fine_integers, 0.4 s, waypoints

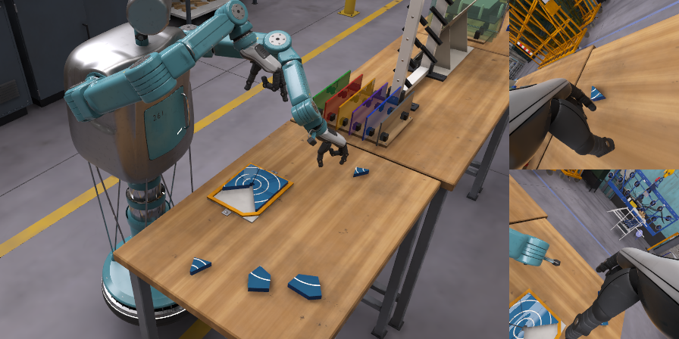R 485 16 372, 0 0 -100, 100 0 0, 72, tips 15 -12 123, 15 106 124, 6 44 75. L 633 223 59, 0 1 -100, -74 -67 0, 37, tips 15 -11 124, 15 -83 126, 6 -44 74. Base. Camera 1034 -1046 1028, -38 69 -61, 87 50 3
48472,1636,37246,-22218,-22198,11,7198,1511,-1229,12299,1548,10552,12379,607,4388,7459,63313,22256,5863,-28710,12670,87,3749,1521,-1081,12441,1535,-8308,12558,609,-4353,7391,0,0,0

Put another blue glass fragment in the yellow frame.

48464,1606,37253,-22217,-22197,18,7179,1500,-1198,12309,1569,10561,12423,618,4402,7382,71594,29392,5190,-26685,16479,-65,3807,1523,-1036,12440,1536,-8347,12558,537,-4361,7424,6,-6,-1
